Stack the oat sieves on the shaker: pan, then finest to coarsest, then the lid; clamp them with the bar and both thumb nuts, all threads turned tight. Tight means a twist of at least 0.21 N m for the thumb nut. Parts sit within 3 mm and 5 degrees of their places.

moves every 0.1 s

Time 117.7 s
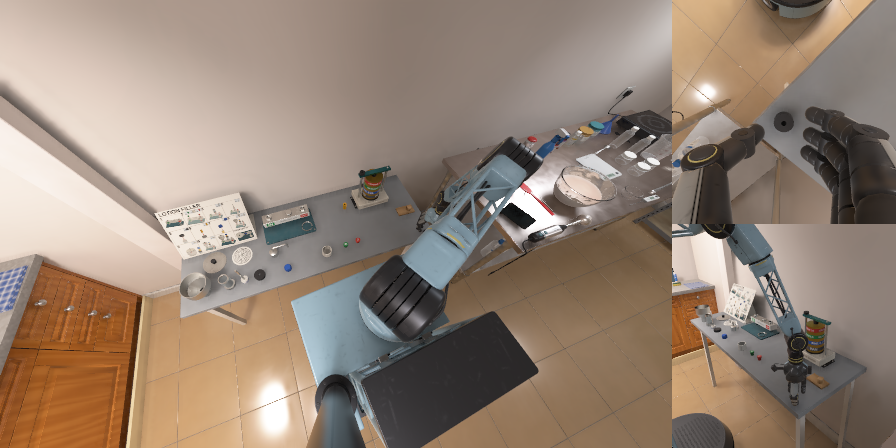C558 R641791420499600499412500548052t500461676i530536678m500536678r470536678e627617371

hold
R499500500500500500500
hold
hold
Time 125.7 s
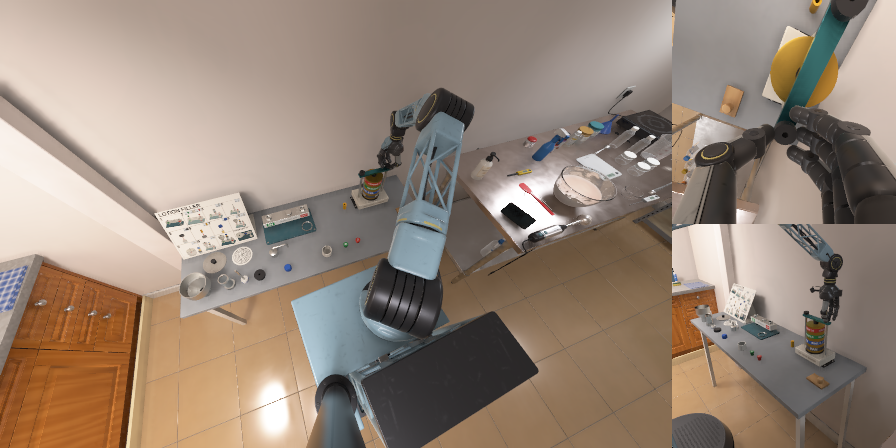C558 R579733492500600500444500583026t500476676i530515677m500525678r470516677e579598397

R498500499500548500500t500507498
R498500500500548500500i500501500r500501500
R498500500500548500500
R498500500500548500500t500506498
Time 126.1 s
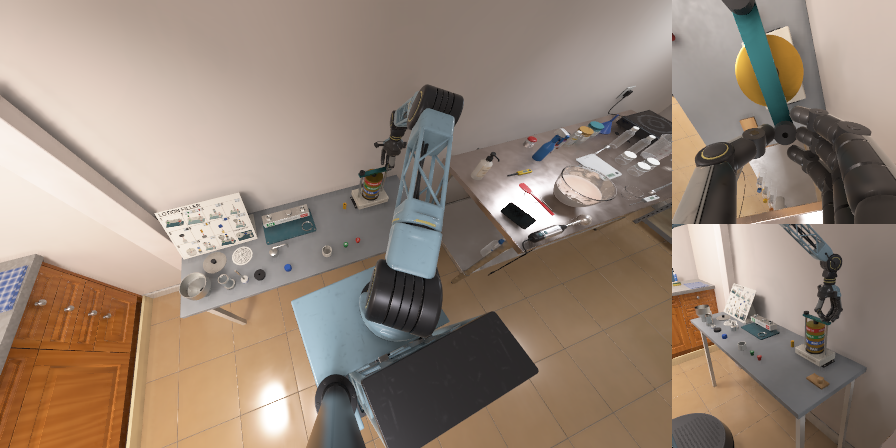C558 R579733492500600500511500599026t500476676i530516677m500525678r470516677e571595399

R498500500500548501500e487499504
R498500500500549501500t500507498m500489497
R498500500500549500500
R498500501499548500500
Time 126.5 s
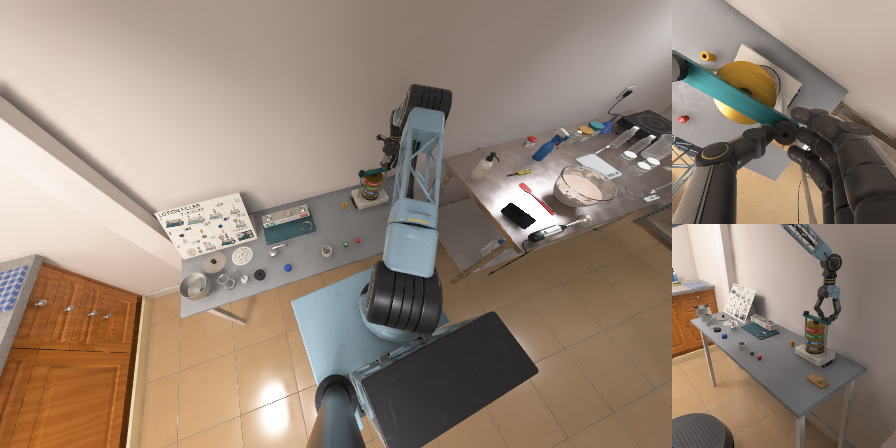C558 R578733492500600500573500569026t500476676i530516677m500526678r470516677e565595400

R498500501499548500500
R499500501500548500500
R499500501500548500500
R498500501500548500500
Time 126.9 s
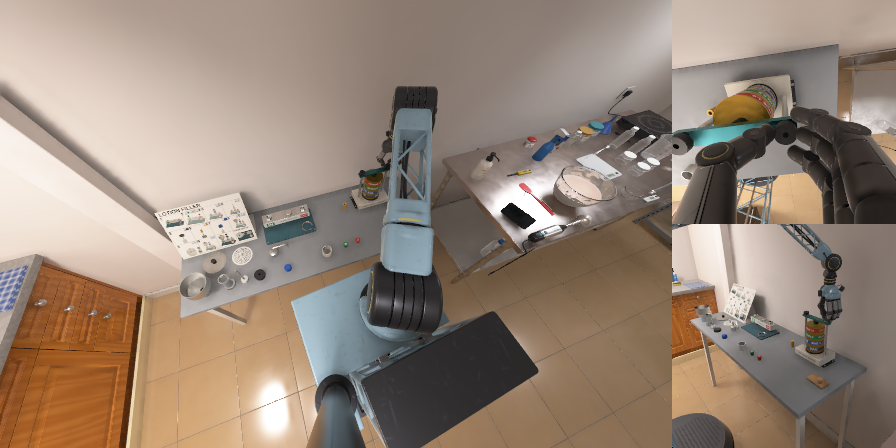C558 R579733493500600500600500506026t500476676i530516677m500526678r470516677e557595402

R499500501500549500500
R499500501500548500500e487502502
R499500501500548500500
R500500501500548500500t500505498m500490497
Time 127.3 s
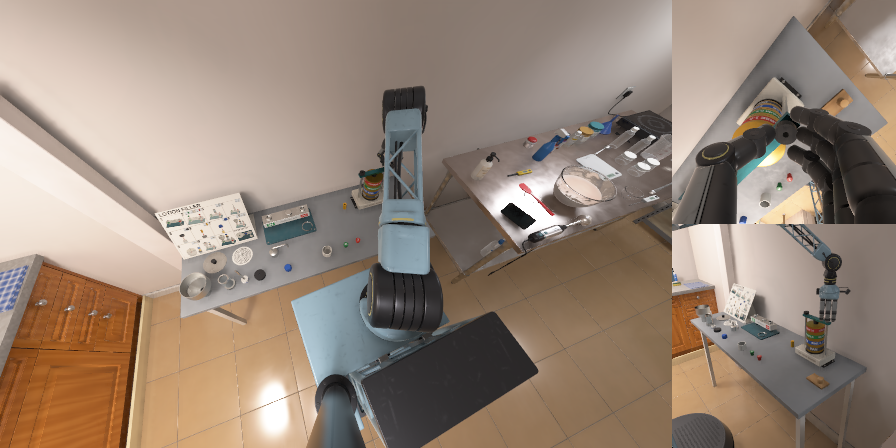C558 R578733493500600500580500440026t500477676i530516677m500526679r470516677e551597403

R500500501500549500500
R499500500500548500500
R500500500500548500500m500488496
R500500500500548500500t500506498m500488497
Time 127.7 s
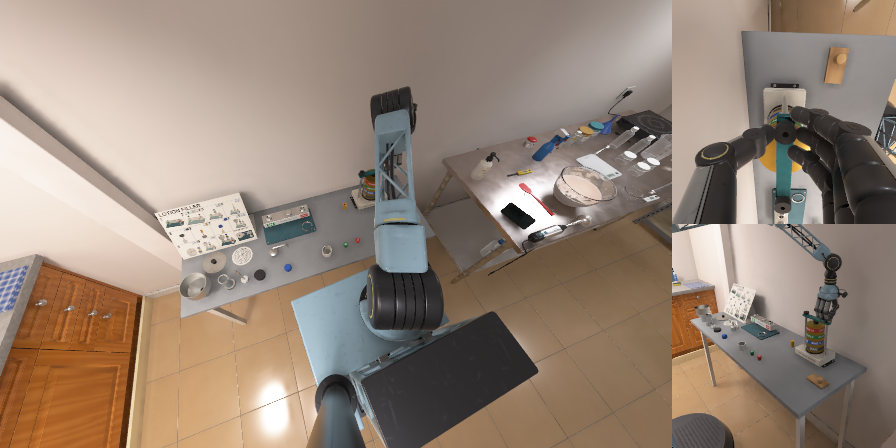C558 R579733493500600499522499402026t500476676i530516677m500526678r470516677e544599404

R500500500500547500500t500507498m500488497
R500500500500534500500t500508498i500499500r500499500
R499500500500516500500
R499500500
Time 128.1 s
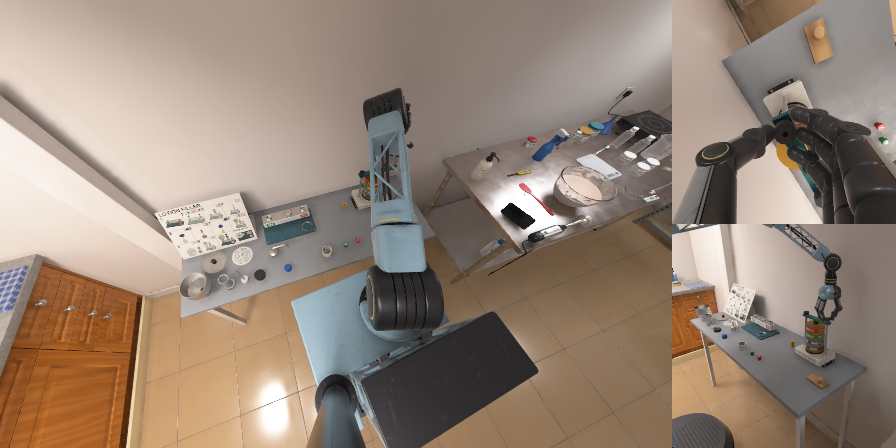C558 R579733493500600499481500402026t500476676i530516677m500526678r470516677e540601404

hold
Rt500506498i500501500m500490497r500501500
Rt500503499m500495499
Rt500499500i500501500m500499500r500501500
R499500500500493500500m500501500
R499499500500482500500t500499500i500501500r500501500
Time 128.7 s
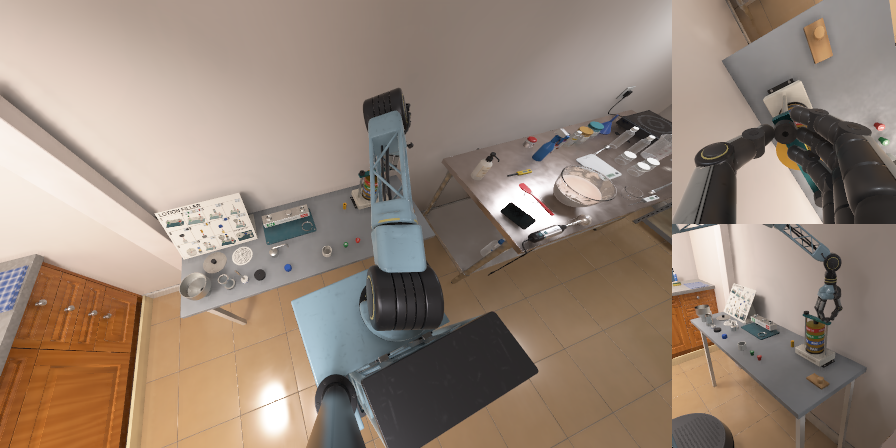C558 R579733493500600499485499401029t500475676i530516677m500527679r470516677e540601404

R500499499501470500500t500499500m500501500
R500499498501460500500t500498500i500502500m500501500r500502500
R501498498500454500500t500495499i500506500m500505499r500506500
R501498499500452500500t500493500i500510501m500506500r500510501
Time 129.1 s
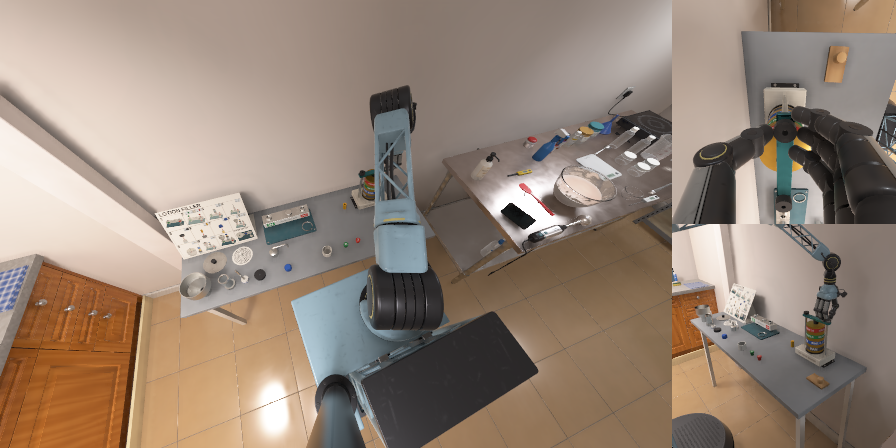C558 R579733493500600500537500407033t500473676i530519677m500529679r470519677e545598403

R500499500500452500500t500495499i500510501m500504499r500510501
R500500499500453500500t500497500i500507501m500501500r500507501
R500500499500453500500m500498500
R501500500500453500500m500497500e520498497
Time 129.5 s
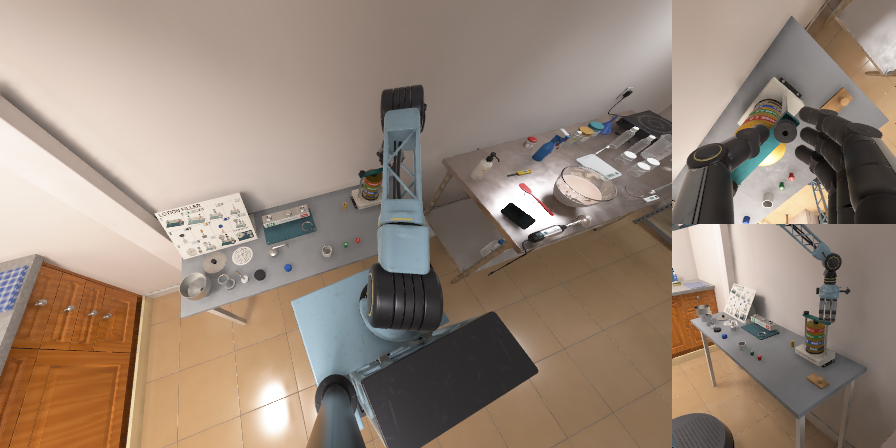C558 R579733493500600500588500452041t500468676i530528678m500532678r470528678e551596402

R500500500500452500500
R500499500500452500500i500501500r500501500
R500499500500451500500
R500499500500450500500
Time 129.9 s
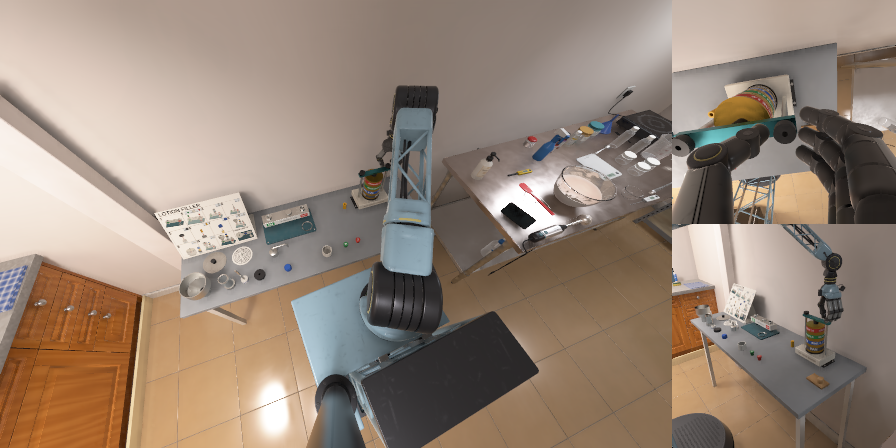C558 R579732493500600500598500521039t500468676i530529678m500530678r470529678e558595401

R501500500500450500500
R500499500500450500500
R500500499500451500500
R499500500500452500500
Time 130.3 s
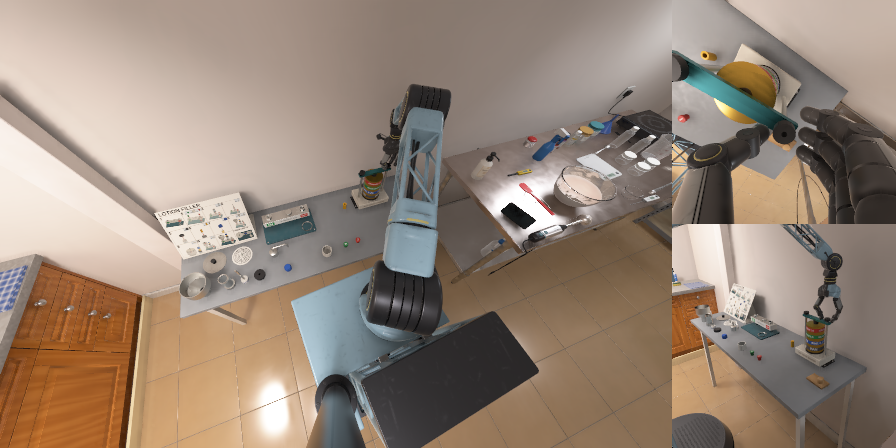C558 R579732493501600500559500581039t500468676i530529678m500530678r470529678e565595400

R500500500500453500500
R500500500500453501500e521503495
R501499499500452500500
R501499499500452500500
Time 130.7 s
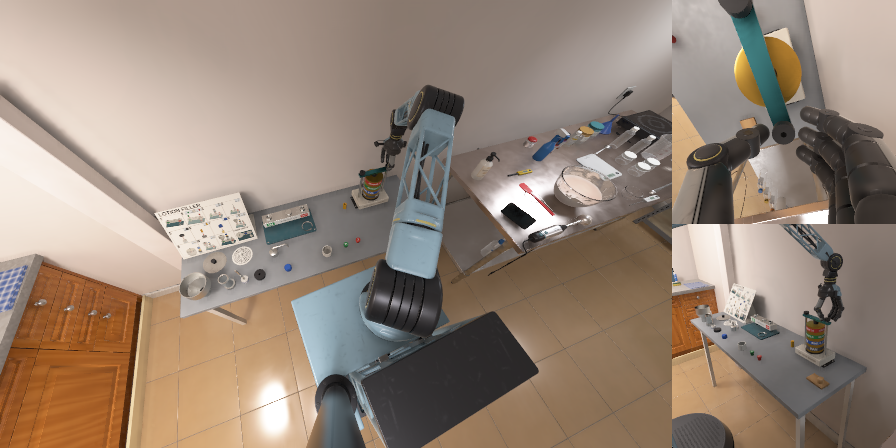C558 R579732493500600500494500600039t500468676i530529678m500530678r470529678e573596398

R499500500500453500500
R499501500500453500500
R500500500500453500500
R501500499500453500500
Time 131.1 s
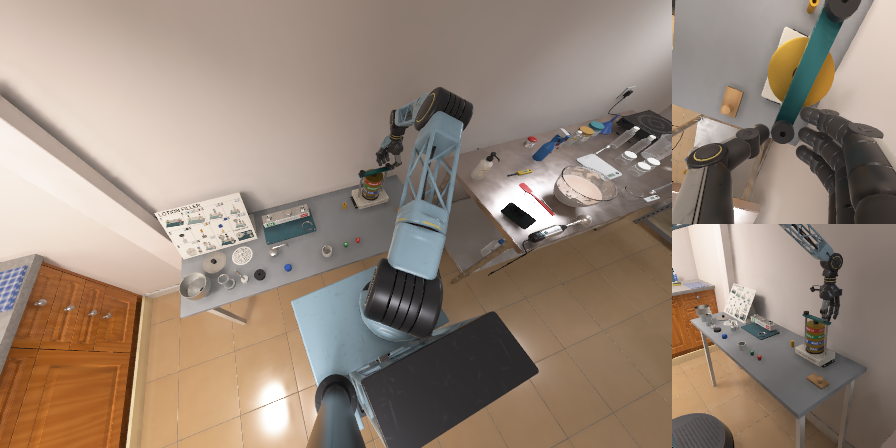C558 R579732493500600500432500573039t500468676i530529678m500530678r470529678e579597397

R500500500500453500500
R500500500500453500500e517508496
R499499500500452500500
R500500499500453500500
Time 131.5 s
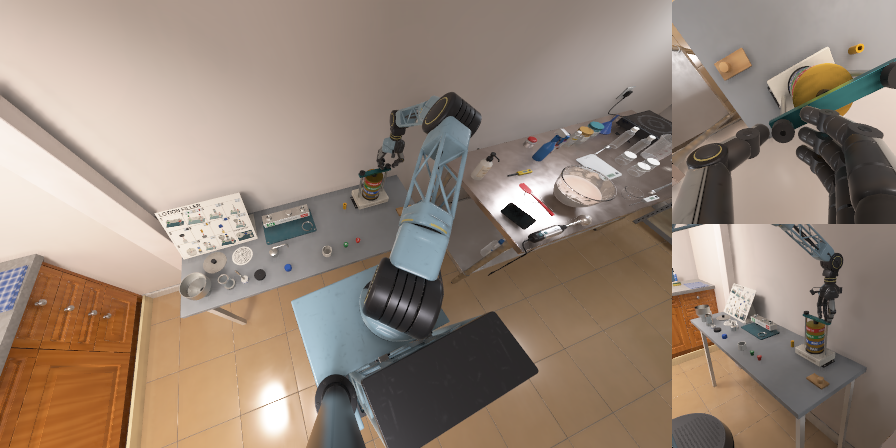C558 R579732493500600500401500512039t500468676i530529678m500530678r470529678e585601395

R500500500500454500500
R500500500500455500500
R500499500500455500500
R500500500500455500500
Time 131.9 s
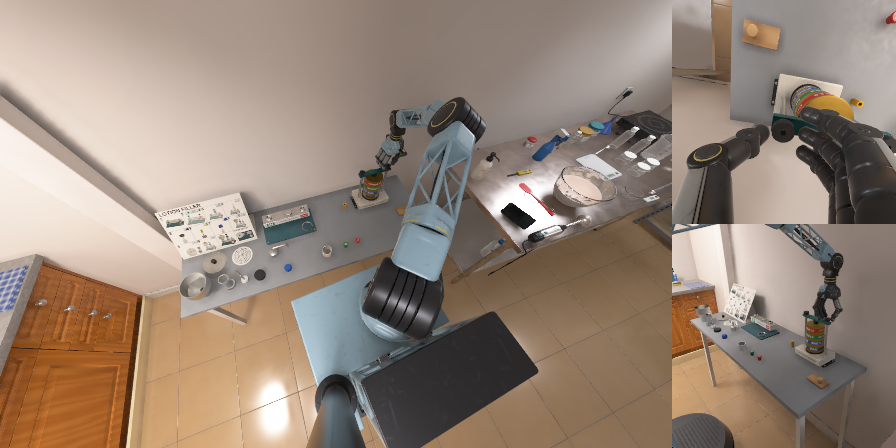C558 R579732493500600500414500448039t500468676i530529678m500530678r470529678e589604394

R500500500500455500500e513510495
R499501500500455500500
R500501500501455500500
R500501499501456500500e512508496
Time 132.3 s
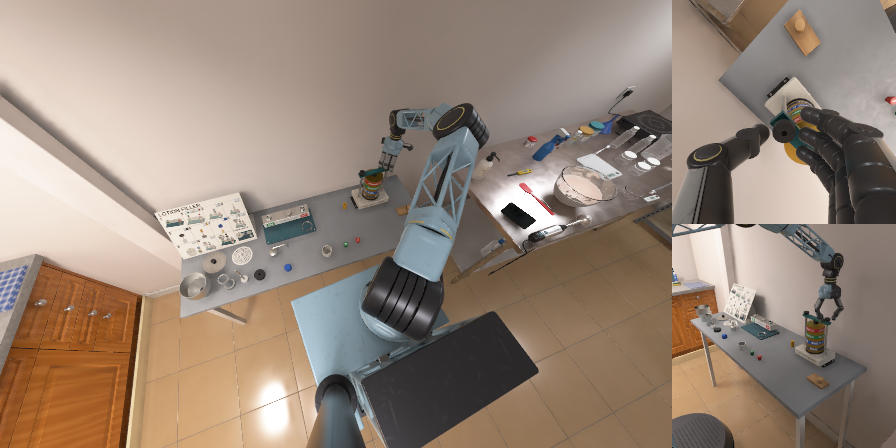C558 R579732493500600500464500407039t500468676i530529678m500530678r470529678e594607393

R500501499500469500500
Re506507498
R499500500500498500500
hold
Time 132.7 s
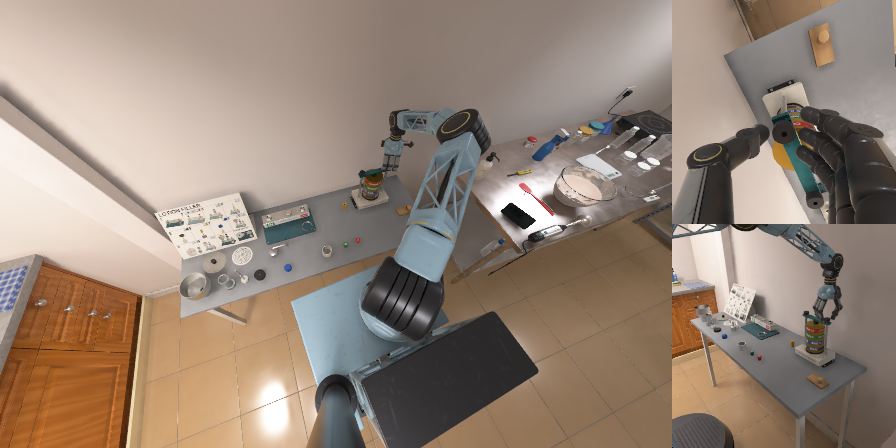C558 R579733493500600500491500400039t500468676i530529678m500530678r470529678e597610392

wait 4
R499500500
hold
hold
hold
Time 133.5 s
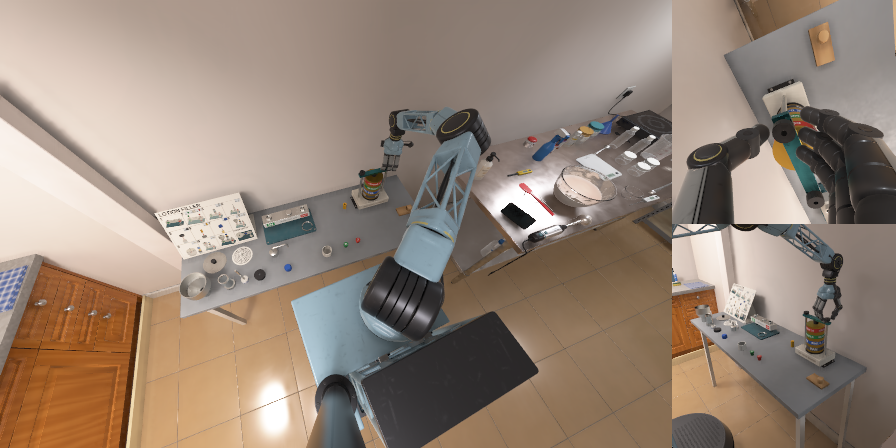C558 R578733493500600500490500400039t500468676i530529678m500530678r470529678e597610392

Rt500503500i500498500m500497500r500498500
Rt500505500i500496500m500495500r500496500
R500500500500501500500t500505500m500495500
Rt500505500i500496500m500495500r500496500
Rt500505500i500496500m500495500r500496500
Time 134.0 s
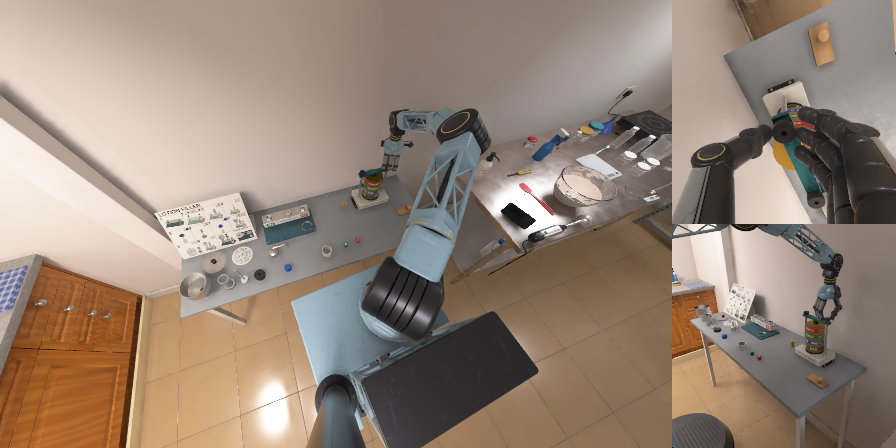C558 R578733493500600500490500401029t500473676i530525678m500525678r470526678e597610392

R500500500500502500500t500501500i500496500m500499500r500496500
R500500500500511500500t500499500i500496501r500496501
R500500500500522500500t500505499i500499500m500497499r500499500
R501500500500533500500t500509497i500499499m500494498r500499499
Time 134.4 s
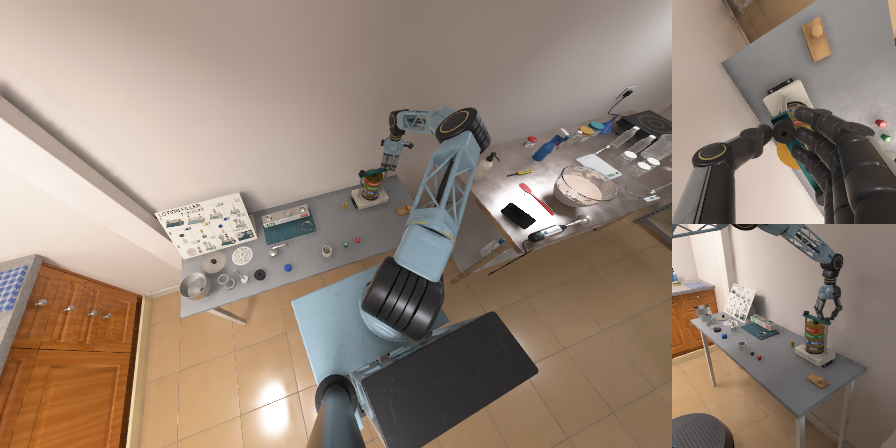C558 R579733493500600500474500403029t500473676i530521678m500525679r470521678e596609392

R501499501500541500500t500513496i500497498m500492498r500497498
R502499500500545500500
R501499500500545500500t500512496i500497499m500490497r500497499e493494502
R501499499500545500500
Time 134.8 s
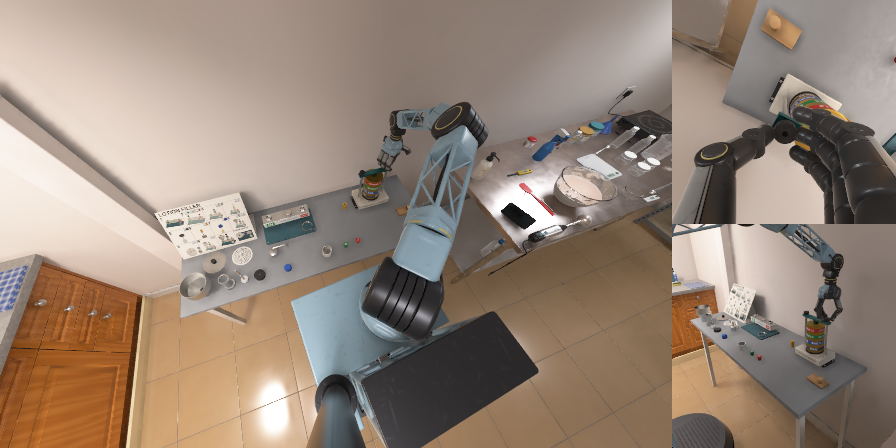C558 R579733493500600500423500437027t500476676i530519676m500526679r470519676e592606393

R501499499500545500500m500489497
R500499499500545500500
R499499498500545500500
R499499498500546500500
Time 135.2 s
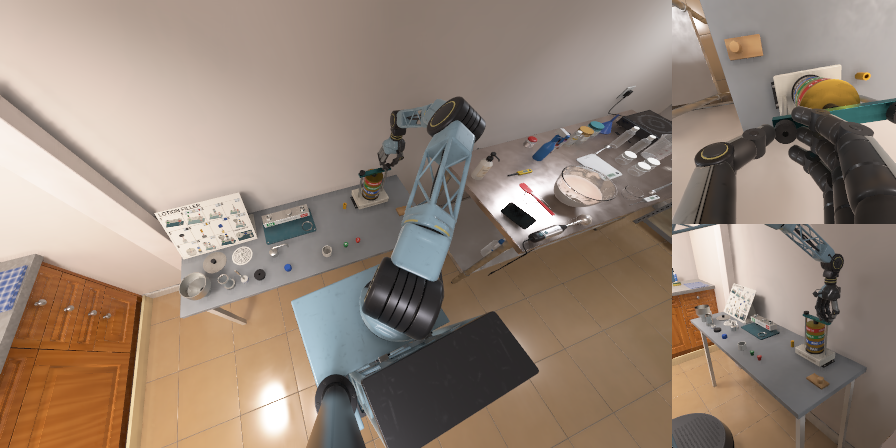C558 R579733493500600500400500497026t500476675i530518676m500526679r470518676e588602394

R499499499500546500500
R499499499500545500500e489494504
R499499499500546500500
R498500499499547500500
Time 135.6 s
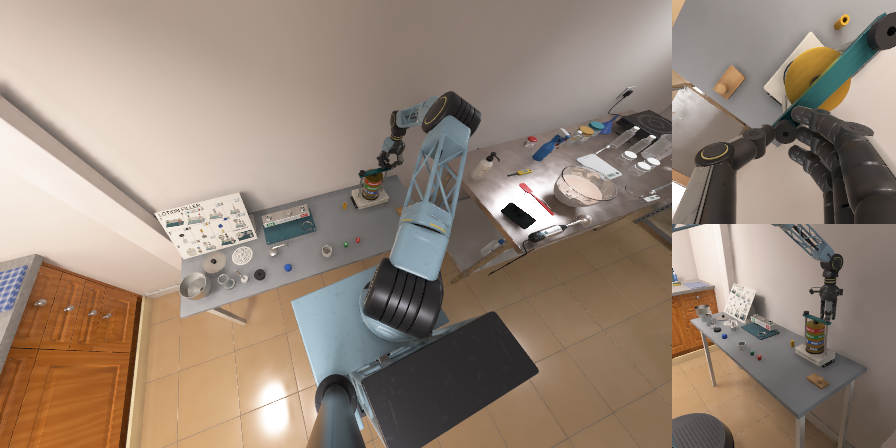C558 R579733493500600500420500560026t500477675i530518676m500526679r470518676e583599396

R498499499499547500500
R498499499500547500500
R498499499500547500500
R498499500500547500500e486496504
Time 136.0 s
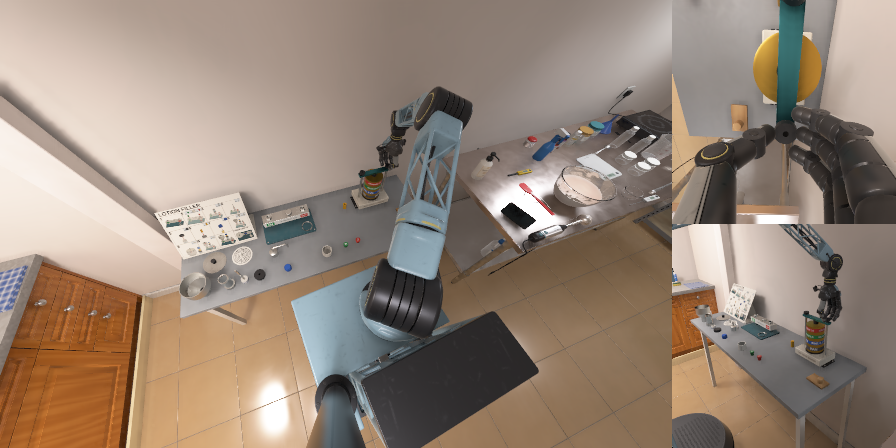C558 R579733492500600500476500597026t500477675i530518676m500526679r470518676e576597397

R498500500500548500500
R498500500500548500500
R498499501500547500500
R498499501499547500500t500509497m500487496
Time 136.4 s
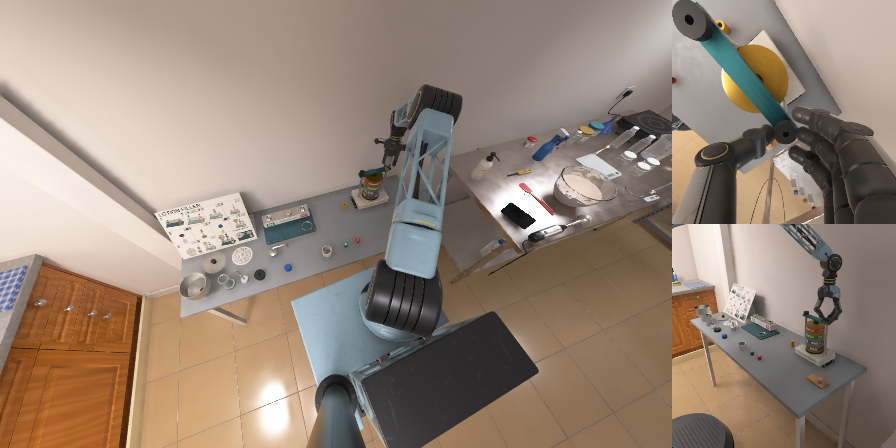C558 R579733492500600500543500590026t500477675i530518676m500526679r470518676e570595399

R498500501500548500500
R498500501500549500500
R498499501500549500500e486500503
R499500502500550500500
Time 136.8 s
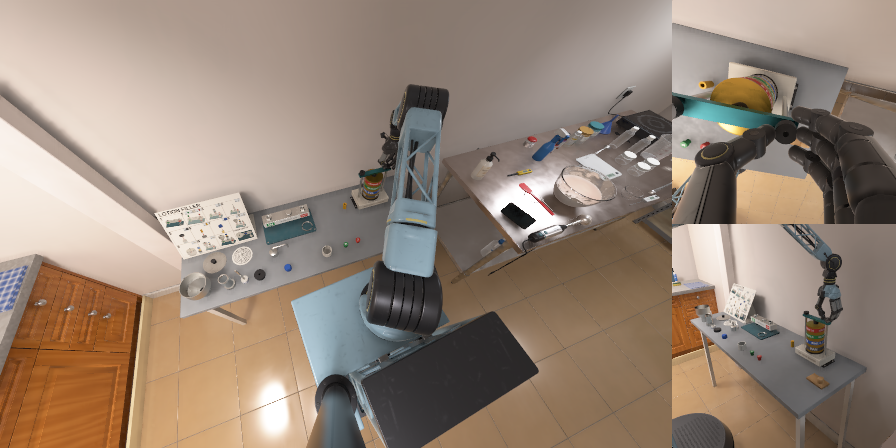C558 R579733492500600500591500540026t500477675i530518676m500526679r470518676e563595400

R499500502500550501500
R499500501500550501500
R499500501500549500500
R500500501500548500500
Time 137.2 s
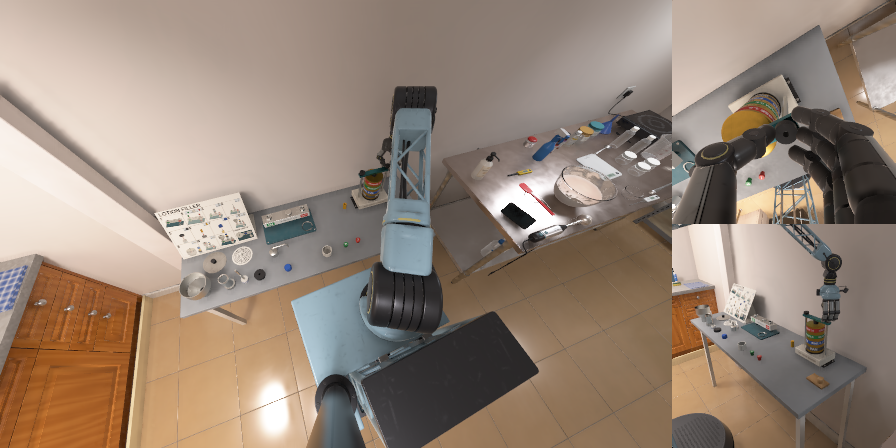C558 R578733493500600500595500469026t500477675i530518676m500526679r470518676e556595402

R500500501500547500500
R500500501500547500500
R501500501500547500500
R500500500500548500500
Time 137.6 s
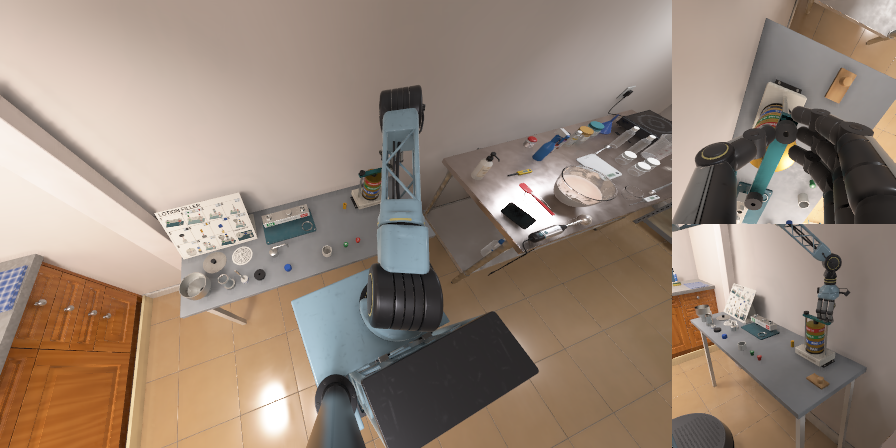C558 R578733493500600500554500416026t500477675i530518676m500527679r470518676e549597403

R501500500500548500500
R501500500500547500500
R501500500500543500500e492503501
R500500499500526500500
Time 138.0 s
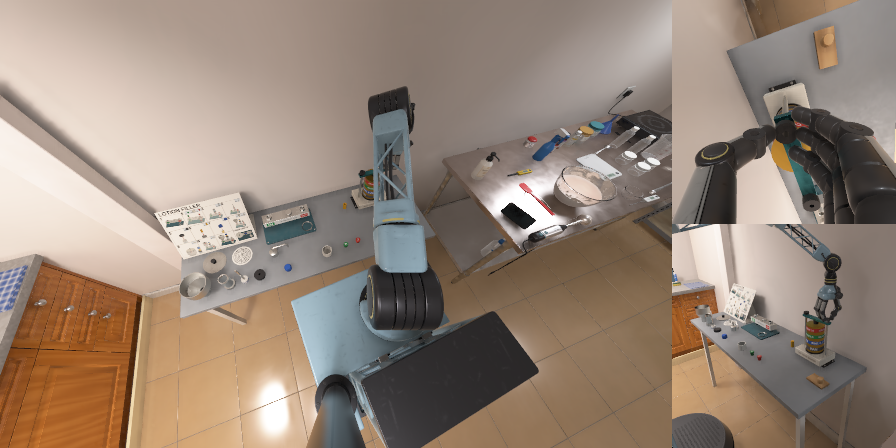C558 R579733493500600500490500400026t500477675i530518676m500526679r470518676e543599404

hold
R500500499500501500500
hold
hold
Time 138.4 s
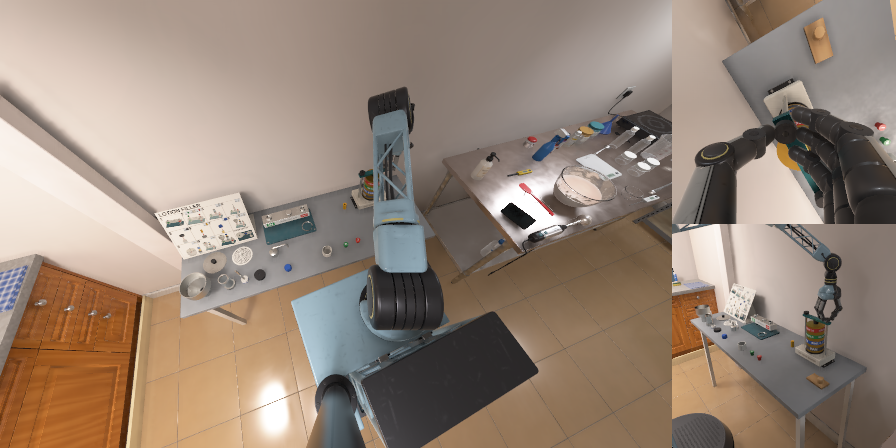C558 R579733493500600500482500402026t500477675i530518676m500526679r470518676e543600404

Rt500506498m500491498
R499500499500498500500t500502499m500497499
R499499499500489500500t500499500i500501500m500501500
R499499500500478500500r500501500
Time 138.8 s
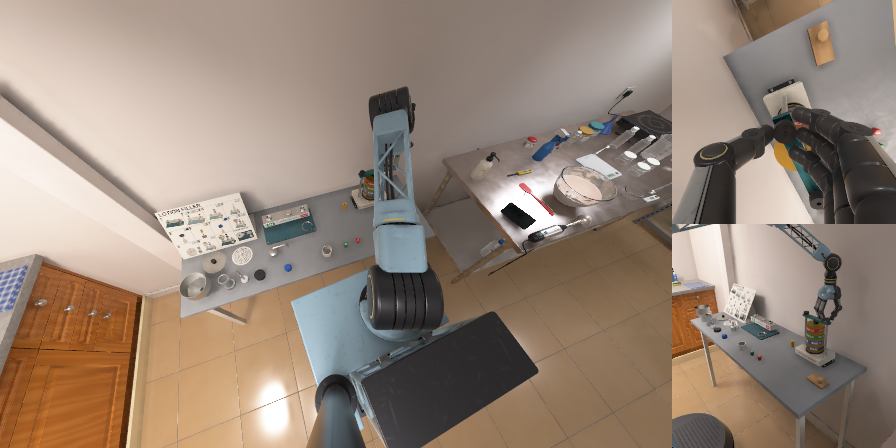C558 R579733493500600500492500400029t500475676i530518676m500527679r470518676e544599404

R499499499500466500500i500502500m500501500r500502500
R499498499500457500500t500499500i500502500m500501500
R500498499501453500500t500497500i500504500m500504500r500504500
R500499499501453500500t500494500i500507501m500505500r500507501
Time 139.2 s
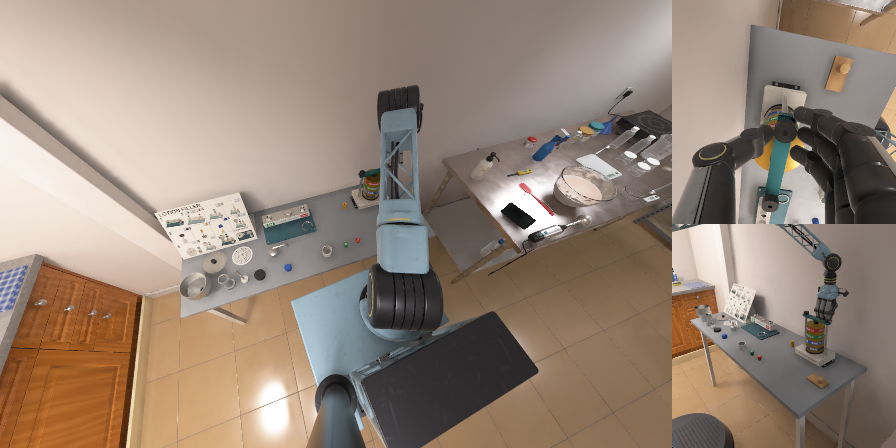C558 R579733493500600500551500414033t500473676i530521676m500529679r470521676e548597403

R500500499500453500500i500508501m500503499r500508501
R500500500500453500500i500506501m500500499r500507501
R500499500500452500500i500504501m500498500r500504501
R501499499500451500500
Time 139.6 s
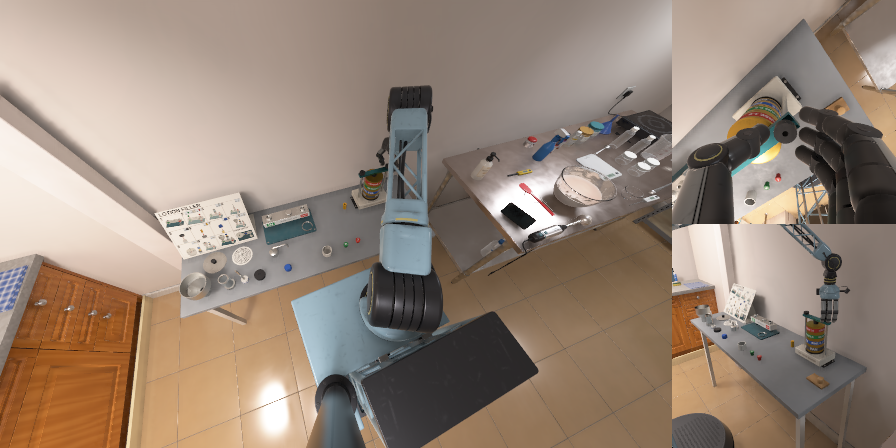C558 R579733493500600500594500467039t500468676i530528678m500530678r470528678e554596402

R500499500500450500500m500499500r500501501
R500500500500450500500
R499500500500451500500
R500500499500451500500i500501500
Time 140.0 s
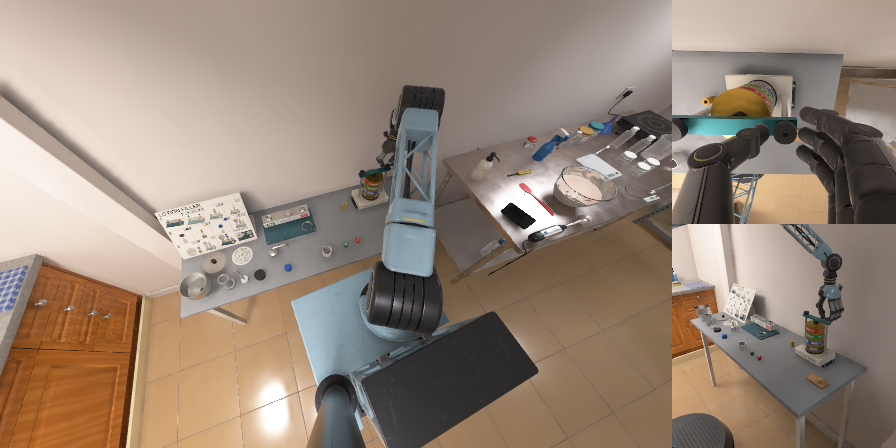C558 R578733493500600500593500538038t500468676i530529678m500530678r470529678e561595401

R500499500500450500500e521501496
R500499500500450500500
R501500500500451500500
R500500499500452500500
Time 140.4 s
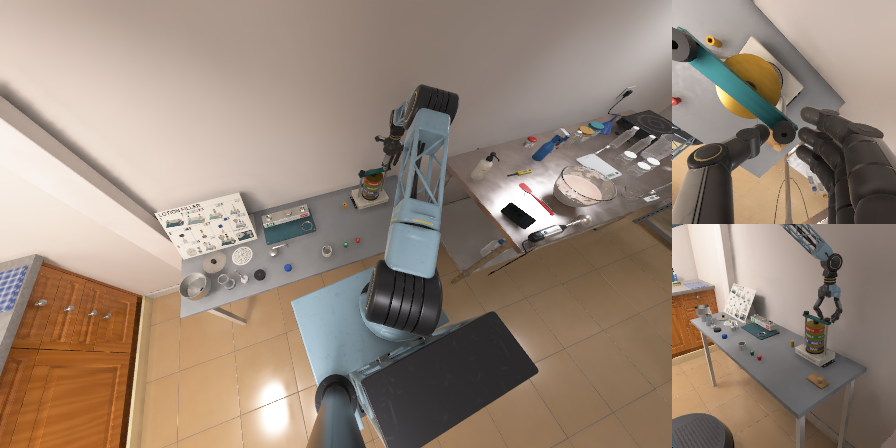C558 R579733493500600500544500590038t500468676i530529678m500530678r470529678e569595399

R500500500500453500500
R500500500500453500500
R500500500500453500500
R500500499500453500500
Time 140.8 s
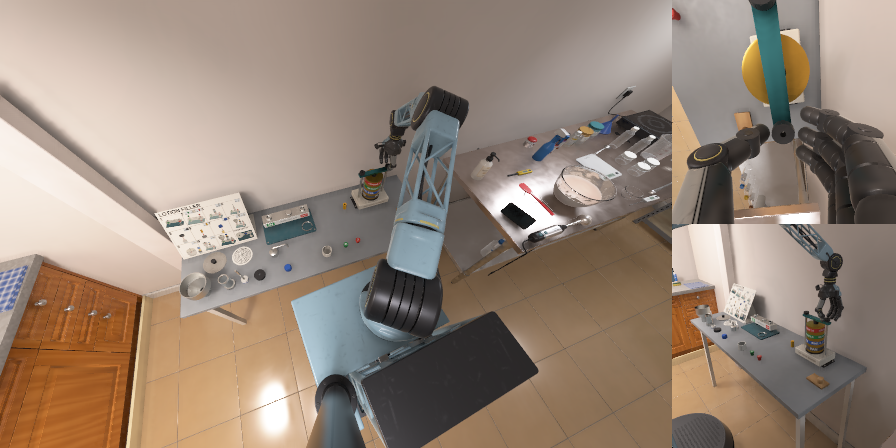C558 R579733493500600500477500597038t500468676i530530678m500530678r470529678e575597398

R500500499500452500500
R500500499499452500500e518509496
R500500500500453500500
R501500501500453500500
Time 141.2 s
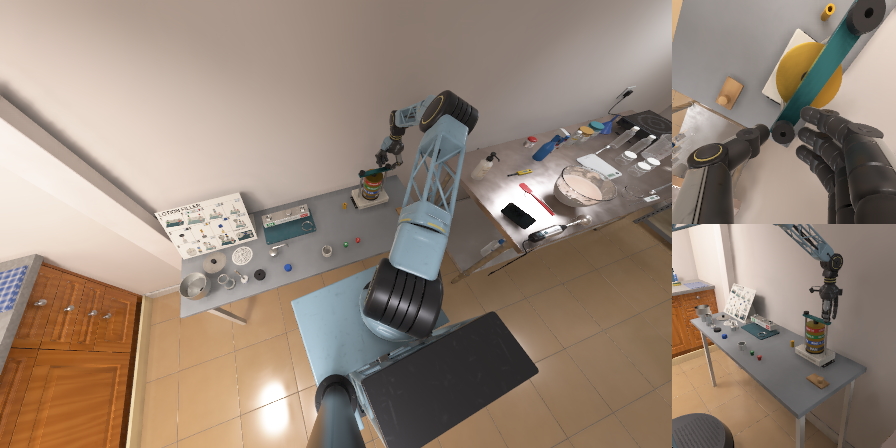C558 R578733493500600500420500560038t500468676i530530678m500530678r470529678e582599396

R500500500500453500500
R499500499500454500500
R499500500500455500500
R500499500500455500500
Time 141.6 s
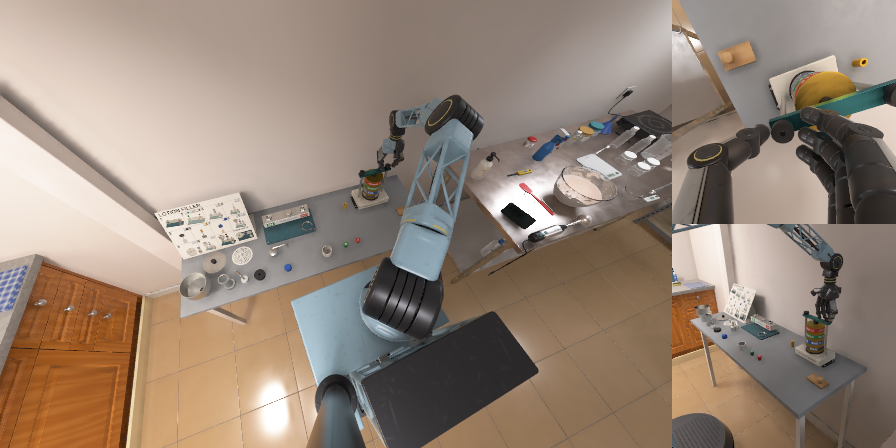C558 R578733493500600500400500497038t500468676i530530678m500530678r470529678e587602395

R500500500500455500500
R500500500500455500500e513509496
R501500500500455500500
R501500500501455500500
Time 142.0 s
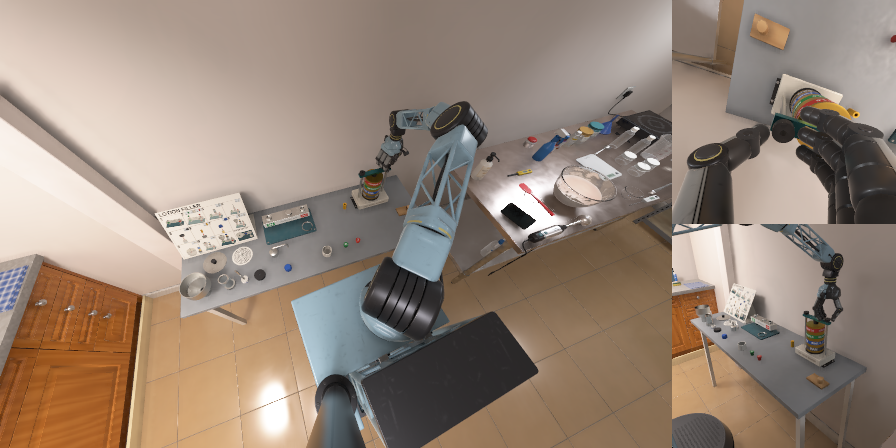C558 R579733493500600500423500437038t500468676i530530678m500530678r470529678e592606394

R500500500501454500500
R499501499500454500500
R499501499500455500500e511512497
R500502500500461500500e516518494
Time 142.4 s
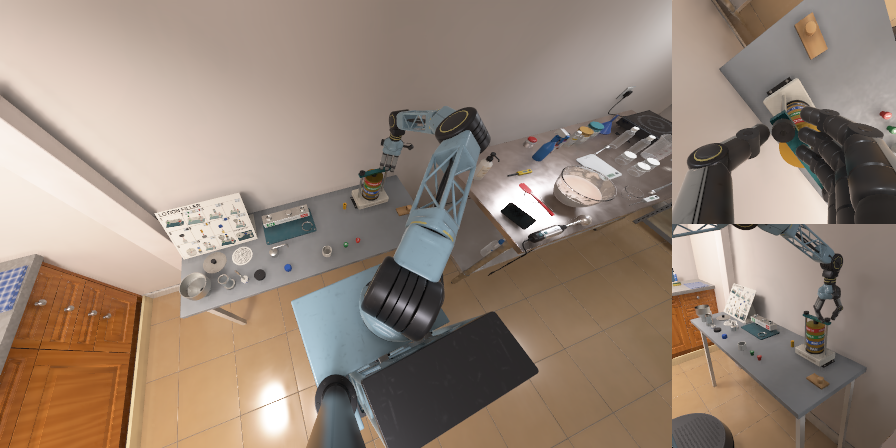C558 R579733493500600500478500403038t500468676i530530678m500530678r470529678e596609392

R501501500500477500500
R500500500500492500500
hold
hold
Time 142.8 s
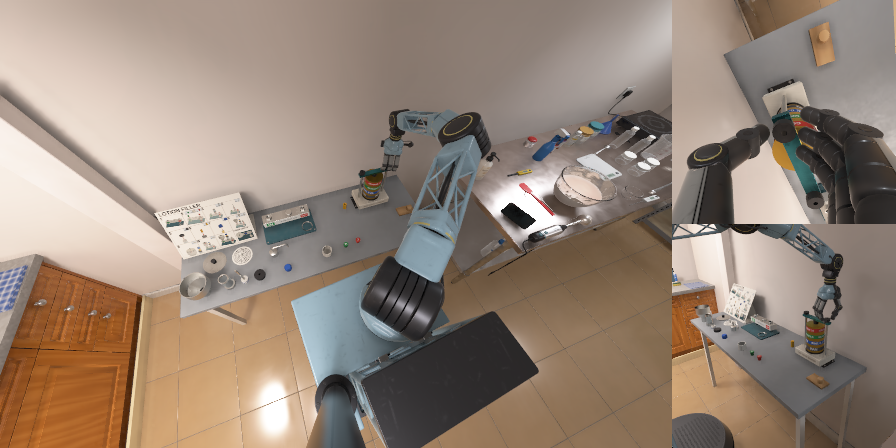C558 R579733493500600500491500400038t500468676i530530678m500530678r470529678e599612391

Rt500502500i500498500m500498500r500497500
R501500500500501500500t500505500i500496500m500495500r500495500
Ri500496500r500494500
R499500500500501500500t500505500i500496500m500495500r500494500
